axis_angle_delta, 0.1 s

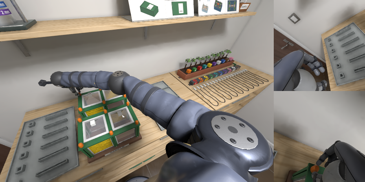R 745 -46 209, 2 -1 -100, 87 -49 2, 8, tips 15 29 124, 16 62 125, 6 43 74, -10 41 66, -21 39 60. L 421 370 351, 0 0 -100, -100 0 0, 18, tips 15 -30 124, 24 -63 125, 6 -64 126, -10 -40 66, -22 -39 59. Base. Head -38 44. Camera 116 -51 692, 57 -45 -69, -62 -78 0

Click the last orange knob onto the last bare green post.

right position: 0.0 0.0 -0.6; rotation: 0.00 -1.00 -0.09 0.2; gripper: 0.6; thumb: 0.0 0.3 0.1; index: 0.0 -0.1 0.0; middle: 0.0 0.0 0.0; ring: 0.0 0.0 -0.1; little: 0.0 0.0 0.0
left position: -0.1 0.0 0.0; thumb: 0.0 0.0 0.0; index: 0.0 0.0 0.0; middle: 0.0 -0.1 0.0; ring: 0.0 -0.1 -0.1; little: 0.0 0.0 0.0
base: 0.0 0.0 0.0
head: 0.1 0.0
